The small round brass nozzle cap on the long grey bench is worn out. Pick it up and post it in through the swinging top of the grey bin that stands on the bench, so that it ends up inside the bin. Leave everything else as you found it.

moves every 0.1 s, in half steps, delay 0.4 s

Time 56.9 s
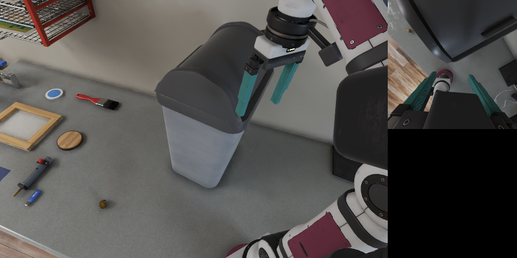C548 R539576338500600500589500546080

hold
R495502491
R485508479
R468518457
R450532437
R432548432
R419560444
R412566463
R407568480499500504496
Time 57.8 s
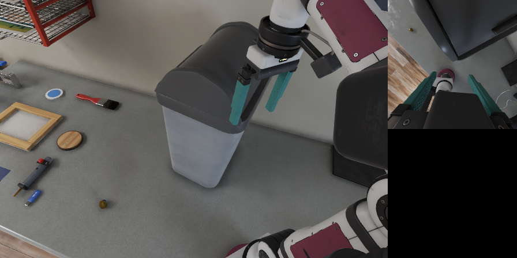C548 R533580330501600501589499546080

R405570495499500504500
R405574501499500504493
R408578504
R411580508500500504495
R412580510
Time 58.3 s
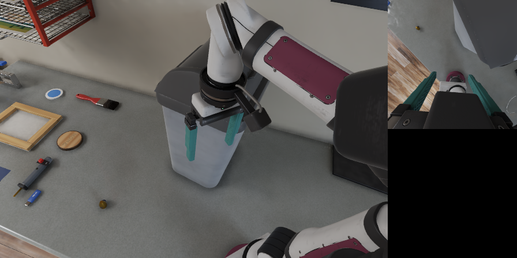C548 R510597322502600500589498546076

R411582512500500504496
R412580515
R412580516500500504496
R411580518
R409580518501500503497
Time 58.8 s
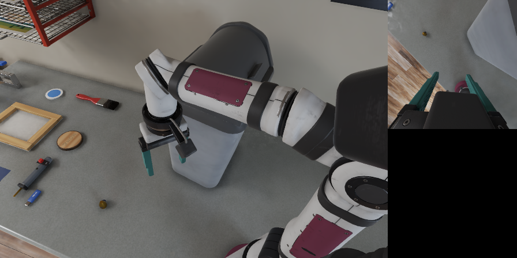C548 R488617324502600500589499546064

R409578518
R410580516500500504500
R413584513
R416588512
R421592509
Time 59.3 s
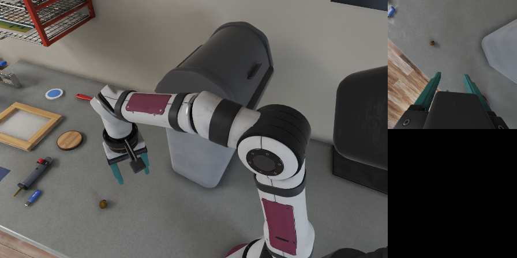C548 R466638328502600500589498546057

R428596508
R439594506
R450590502
R463580500
R478566502
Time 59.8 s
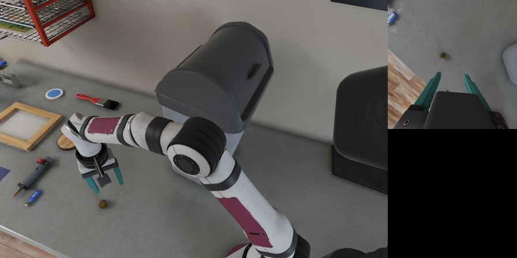C548 R445660330502600499589499546057

R488548502
R494532500
R497516501
hold
hold
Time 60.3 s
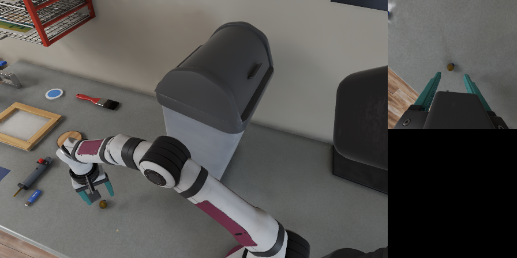C548 R437679331501600500589499546057

R500500500
hold
R497510501
R495526502500500500490
R495538502
R496542500500500500479
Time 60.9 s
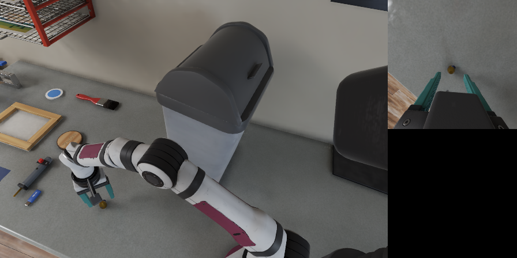C548 R437681331500600500589500546057

R497536501
R497526501
R500512500
R500504500
R500500500
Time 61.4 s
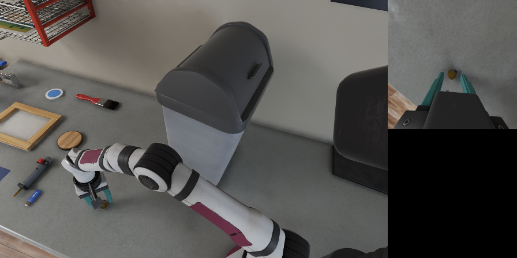C548 R436689331500600500589500546036

R500500500500500500464
R500500500
hold
hold
hold
hold
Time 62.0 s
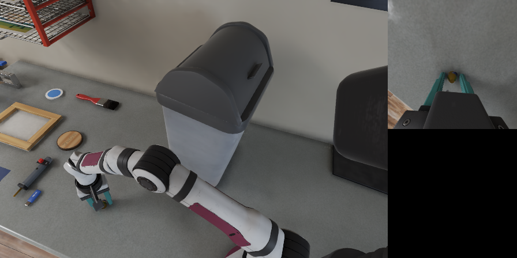C548 R436691331500600500589500546036

R500482500
R504460501
R511430504
R519406507
R529390509
R535386510
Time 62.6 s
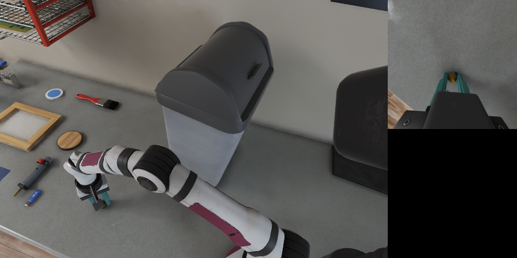C548 R436689331500600500589500546022

R543388506
R548390504
R552392504
R556394501
R558396500501500498500
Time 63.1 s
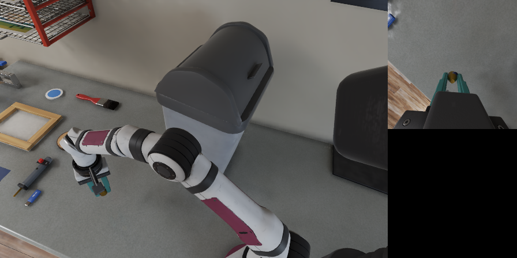C548 R442664333499600500589501546022

R561396498
R562396495500498500500
R565398494
R565398494500498500500
R563398493500500500500
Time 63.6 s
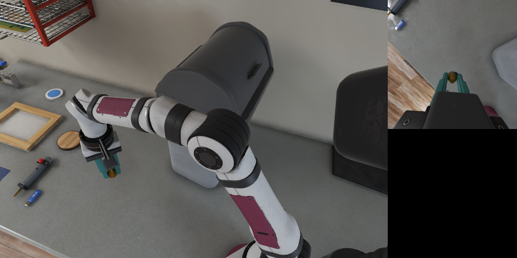C548 R456636333498600501589501546022

R563398493499500502500
R563400493499498502500
R564400495501498503500
R564400497501498503500
R567400499500500504500
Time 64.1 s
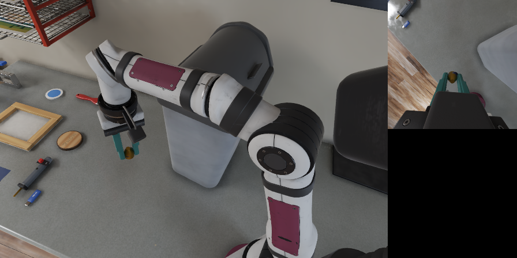C548 R470613332496600501588503547022

R568404501501500507500
R573408505501500507500
R578410510503500508500
R582418516504500510500
R588428522506500511500
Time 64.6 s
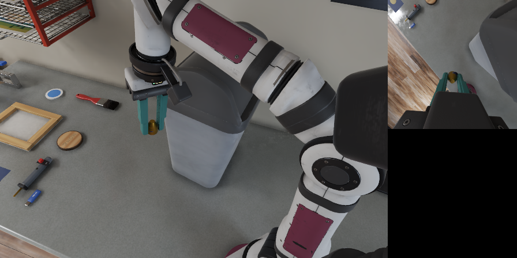C548 R488584331490599502587508548022

R593448537507498509500
R597470549508496507500
R598498561509494506500
R594520566509494504500
R582536565510496502500
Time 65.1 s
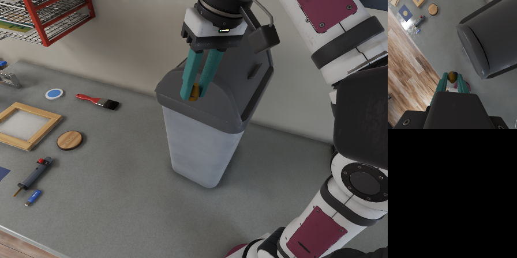C548 R509563334480598506586515549022

R570540558509498504500
R554536549509500504500
R540530540507502503500
R528522528506502502500
R517514517506500502500
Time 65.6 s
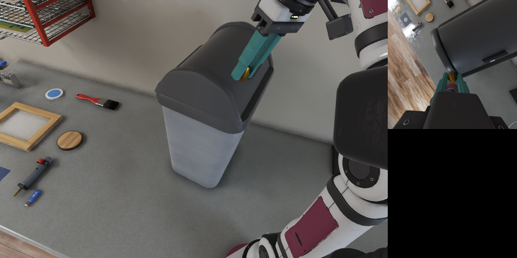C548 R532566349473596511583517554022

R508506507
hold
hold
hold
R493510506
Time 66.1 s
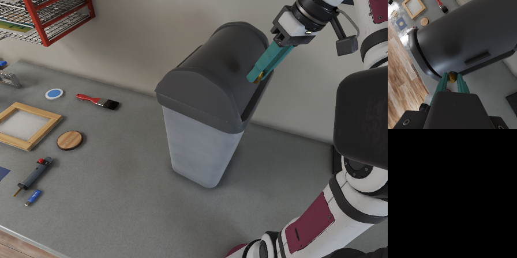C548 R540572357470594516582517555022

R485522511
R474536516
R467544517
R467548519
R467548519
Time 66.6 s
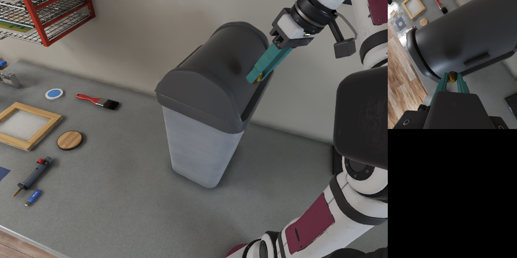C548 R538574358470594516582517555022

R468544515
R473538513
R481526510
R489516506
R503506499
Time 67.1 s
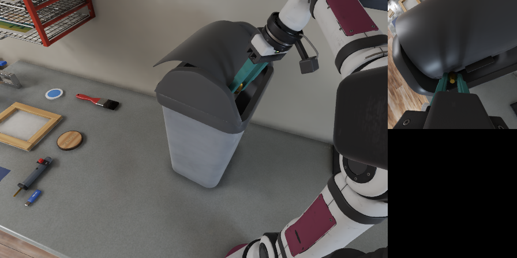C548 R530586362470594516582517555022

R514502493500500500518
hold
hold
hold
hold
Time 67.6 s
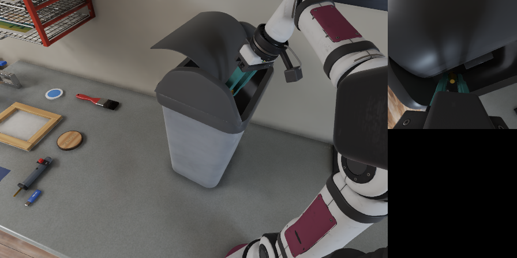C548 R528590363470594516582517555022

hold
hold
hold
hold
hold
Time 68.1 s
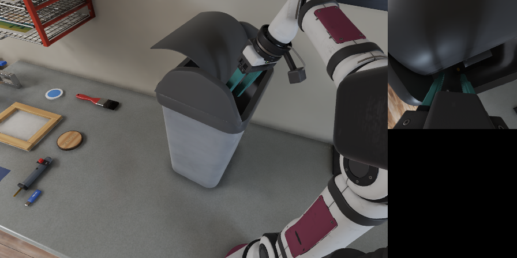C548 R529590363470594516582517555040

hold
hold
hold
R503482499
R503462499
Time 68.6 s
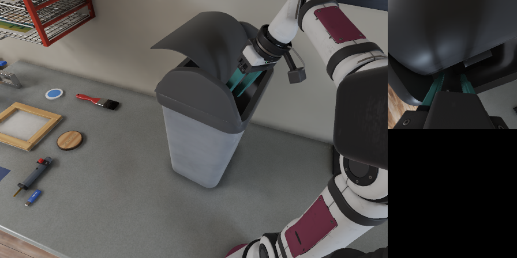C548 R529590363470594516582517555040

R502432501506500500500
R499408504513500501500
R485396511519502501500
R466402521525504503500
R438424531526504504500
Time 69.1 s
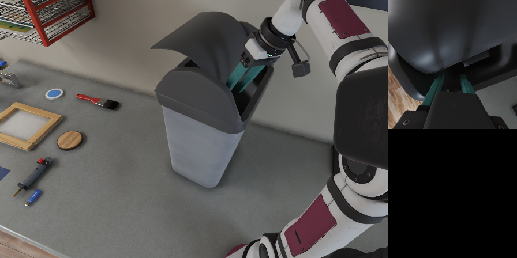C548 R530583363470594518582516555040

R415446539528504505500
R407470545526502504500
R408484543525502503500
R417500536518502503500
R432512529514502503500
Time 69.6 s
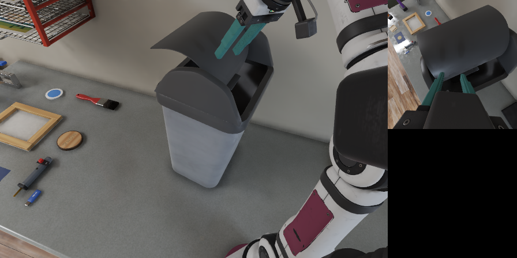C548 R519562369470588536584506554040

R456532519
R475546509
R490548504
R496544500
R500532500
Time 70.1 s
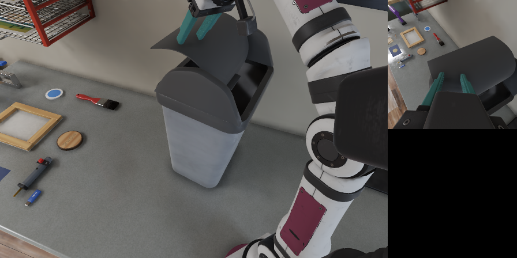C548 R500563377470582548585499553040

R501522498
R501510498
hold
R500502500
hold
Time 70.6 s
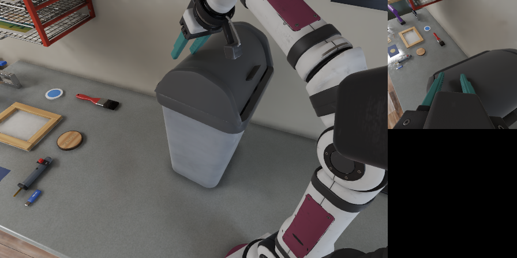C548 R499572378469582549584500553040

R500500500
R501488496
R506472491500500500521
R513452477
R520436465500500500540
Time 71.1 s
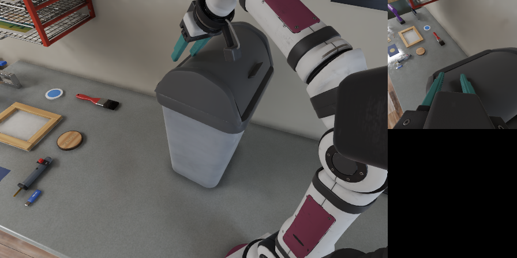C548 R499573378470582549585500553040

R524436460
R521448463
R516464472
R510478480
R506492491
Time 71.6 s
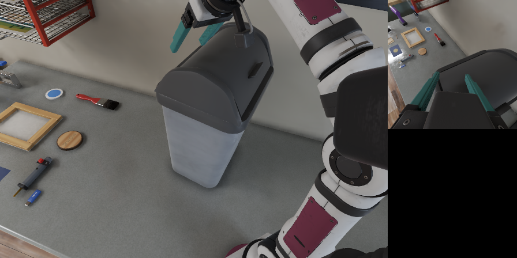C548 R503561371470582549584499553079

hold
R500500500
hold
hold
hold
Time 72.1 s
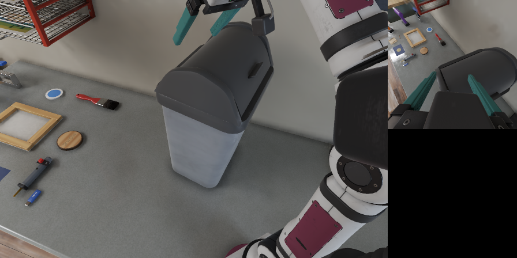C548 R505555367470582549584499553080

hold
hold
hold
hold
hold
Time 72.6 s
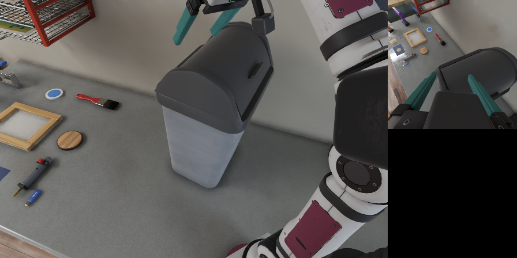C548 R505555367470582549584499553080

hold
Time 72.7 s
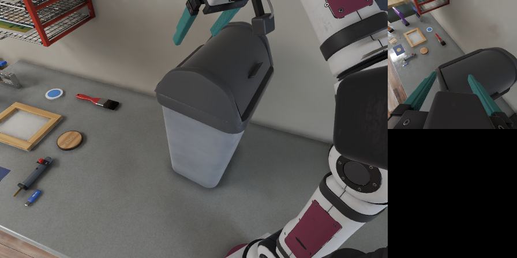C548 R505555367470582549584500553080

hold
hold
hold
hold
hold
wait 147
done
